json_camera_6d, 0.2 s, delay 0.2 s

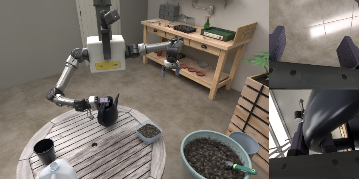R -186 84 1208, 100 -10 1, 6 69 73, 22. L 261 -115 1344, 0 84 54, -98 11 -16, 94. Base. Camera 952, 0 -84 -54
{"right": {"position": [-0.186, 0.084, 1.208], "rotation": [0.079, 0.722, -0.687, 0.056, 0.685, 0.726], "gripper": 0.022}, "left": {"position": [0.261, -0.115, 1.344], "rotation": [0.197, 0.533, -0.823, -0.980, 0.111, -0.163], "gripper": 0.094}, "base": [0.000, 0.000, 0.000]}

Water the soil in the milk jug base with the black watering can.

{"right": {"position": [-0.140, 0.107, 1.122], "rotation": [-0.091, 0.719, -0.689, 0.093, 0.695, 0.713], "gripper": 0.016}, "left": {"position": [0.262, -0.115, 1.343], "rotation": [0.197, 0.532, -0.823, -0.980, 0.111, -0.163], "gripper": 0.094}, "base": [0.000, 0.000, 0.000]}
